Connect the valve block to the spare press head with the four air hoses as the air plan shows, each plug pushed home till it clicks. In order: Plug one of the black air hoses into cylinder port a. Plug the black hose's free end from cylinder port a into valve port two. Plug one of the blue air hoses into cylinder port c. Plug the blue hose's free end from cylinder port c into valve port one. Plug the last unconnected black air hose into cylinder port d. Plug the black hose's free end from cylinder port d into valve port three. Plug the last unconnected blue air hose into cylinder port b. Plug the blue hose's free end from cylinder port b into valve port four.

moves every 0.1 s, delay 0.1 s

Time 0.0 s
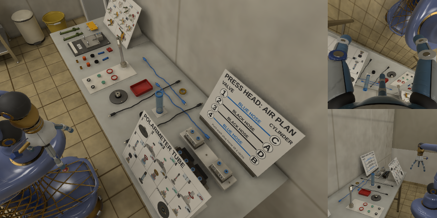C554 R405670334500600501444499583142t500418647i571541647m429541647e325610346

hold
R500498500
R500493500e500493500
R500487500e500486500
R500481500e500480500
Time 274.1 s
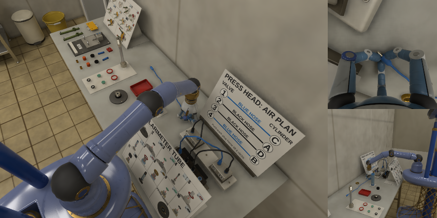C554 R536743413503599490438510578012t500486630i516505631m489503630e490643363

Rt500487504i507508502m488510503
Rt500492501i507506502
Rt500498499i503503501m496503501
Ri501501500m498502501
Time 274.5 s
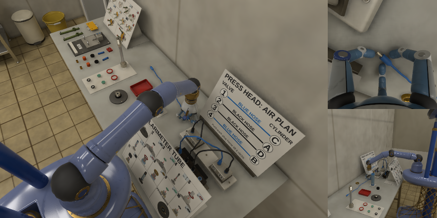C554 R536742413503599490438510577036t500473634i522513633m478512632e490643363

hold
hold
Rm498501501
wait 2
R499491504t500501500i499499500m501500501
R497483509500498500500t500504498i495497498m505498498
R494484513500495500500t500509495i489493493m512493493
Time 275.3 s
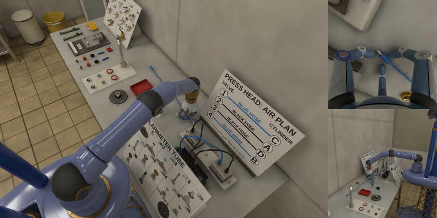C554 R536740414503599490437510577036t500474633i522513632m477513633e490643363

R493490516500493500500t500514492i483490488m517490488
R493495517500491500500t500498501i501501501m499500501
R493496516500491500500t500500502i499500502m500500502
R495498510t500493506i509505508m491505508
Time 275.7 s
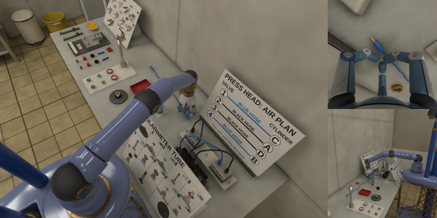C554 R533736421504599490429510570014t500482629i512507627m488507627e487644365

R498499504500498500500
hold
Rt500499500
R501501500
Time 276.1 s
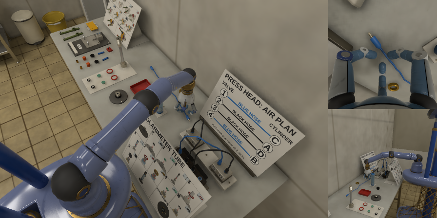C554 R532736423504599490427510567027t500478633i518510632m482510633e486646366

R502508501500503500500
R504514501500505500500
R503514501500504500500
R502512501
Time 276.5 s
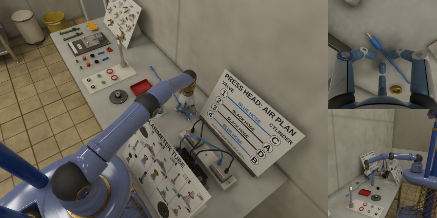C554 R533740423504599490430510570027t500478632i519511633m482511633e486651366

R501509501
R500509500
hold
Rm498501501
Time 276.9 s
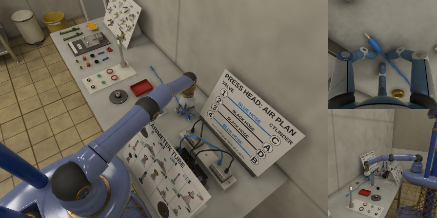C554 R533743424504599490430509571026t500478632i519510632m482510631e486656366

Ri501501501m498502502
hold
Rt500503500i498500501m500500502
Rt500505500i496498501m502499502
Rt500505500
Rt500504500i496498500m503499501
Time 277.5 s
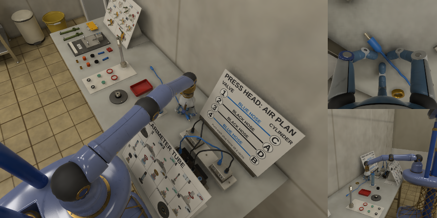C554 R533743424504599491430509571022t500481632i516509632m483509631e486656366

Rt500504500i496498500m503499501
Rm503499501
Rt500504500i497498501m502499502
Rt500504500i497498501m502499502
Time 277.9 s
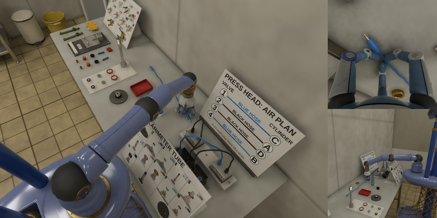C554 R533743424504599491430509571013t500485633i512507632m487508631e486656366

Rt500504500i497498501m502499502
R500504499i497498501m503498502
Ri497498500m503498501
Rt500504497i496498497m503498498
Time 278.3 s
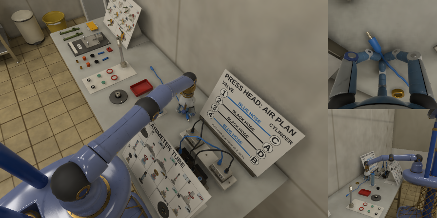C554 R533743424504599491430509571009t500488633i511506633m489507632e486657366

Rt500510493i488494491m510494492
R500502498t500513490i483491487m515492488
R500497498t500511492i485492489m513493490
R500491499t500510494i487493491m512493492
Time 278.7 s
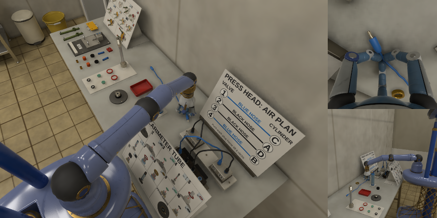C554 R533743424504599490430509571006t500490632i510505631m490506630e486657366

R500485500t500509494m511494493
R500480500i488493492m510494493
R499478500t500508494i489494492m510494493
R499478500t500507495i490494493m509494494
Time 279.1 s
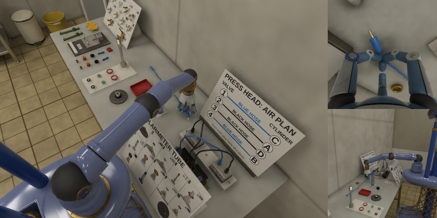C554 R533736424504599490430510571006t500490632i510505632m490506631e487651366

R500483500m508495494
R500490499t500507496i491495494m508495495
hold
Rt500506496
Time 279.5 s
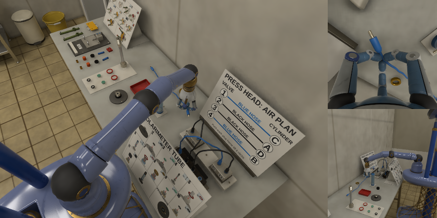C554 R533731423504599490430510571006t500490632i510505632m490506631e486645366

Ri491495494m508496495
Ri492495495m507496496
R501495500501498500500i492496495
R504478497503490502500t500505496
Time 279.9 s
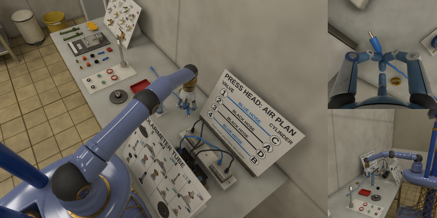C554 R533731423504599490430510571006t500490633i510506632m490506632e486645366

R507461492506482503500m506496496
R511455487509480504500t500505497i493496496
R513458483512483506500m506497496
R518464478516488508500e519463461
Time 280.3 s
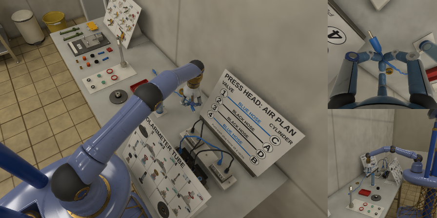C554 R537715420500600501415500553006t500490633i510506632m490506632e489630359

R522468471519492509500
R524472467520495511500
R525476464522495513500i494496496
R525483462523495514500m505497496
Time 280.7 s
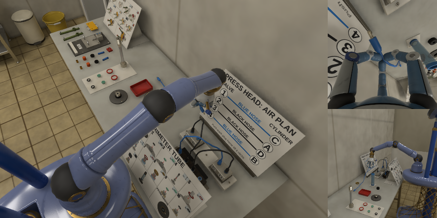C554 R545702409485595527411475539006t500490633i510506632m490506632e499617341

R523489460523495514500t500504497i494497496
R521495458524495515500
R520499458524495516500m505498497
R515504460522493515500
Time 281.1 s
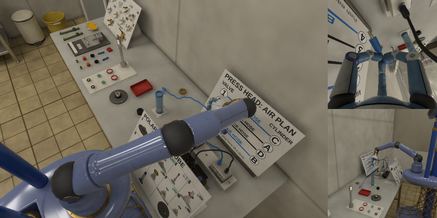C554 R554698393464576553417447519006t500490632i510506632m489505632e511623319

R507508464519491513500
R497510469514490510500
R489511474510489508500m506498496
R483511482505488506500
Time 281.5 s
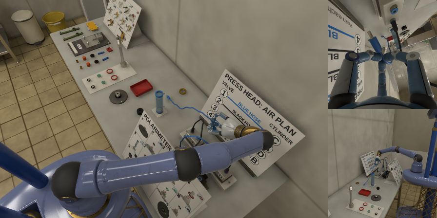C554 R556700380445555563426433495006t500490632i510506632m489505632e518641308

R480511487503488504500
R480509493501489502500
R480507496500491501500
R482505501500493501500i494496496
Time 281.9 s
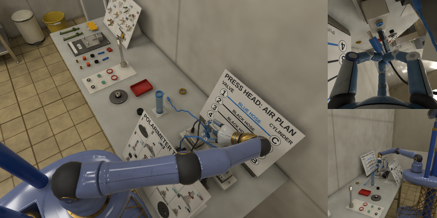C554 R547704375433550555432430481006t500490632i510506632m489505632e519647307

R483503503500494500500t500505497
R483502504500494500500
R484502504500495500500i493496496m507497496
R491502503500497500500
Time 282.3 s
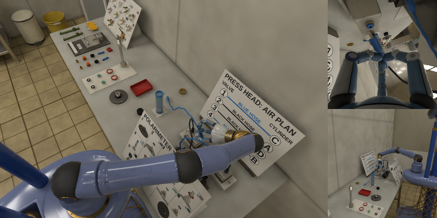C554 R540705375428549550434430474006t500490633i510506632m488505633e519644307

R497500501
hold
Ri494496496m507498496
Rt500504497
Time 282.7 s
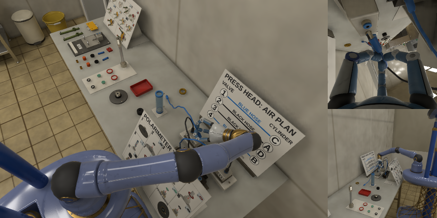C554 R538705376428549548434430473007t500490633i510506632m488505633e518643308

hold
Rm506498496
hold
hold
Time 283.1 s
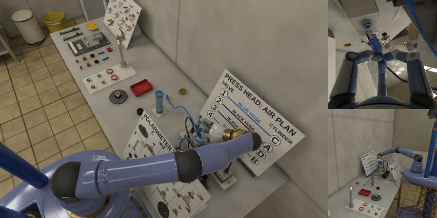C554 R538705376428549548434430473007t500490633i510506632m488505633e518643308

hold
hold
Rm507498496
hold
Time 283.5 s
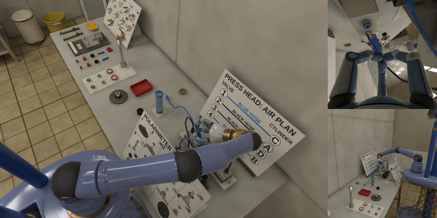C554 R538705376428549548434430473007t500490633i510506632m488505633e518643308

hold
hold
hold
hold
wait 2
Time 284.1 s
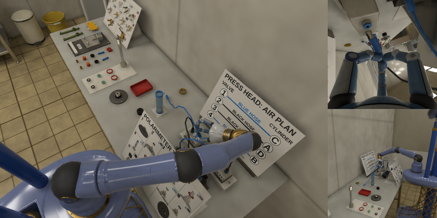C554 R538705376428549548434430473007t500490633i510506632m488505633e518643308

hold
hold
hold
hold
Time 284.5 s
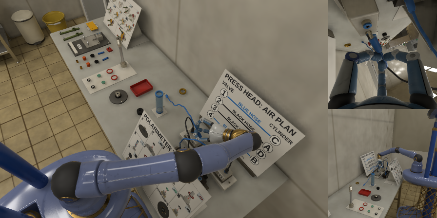C554 R538705376428549548434430473007t500490633i510506632m488505633e518643308

hold
R499504501503500504500
R499507502506500508500
R499507502
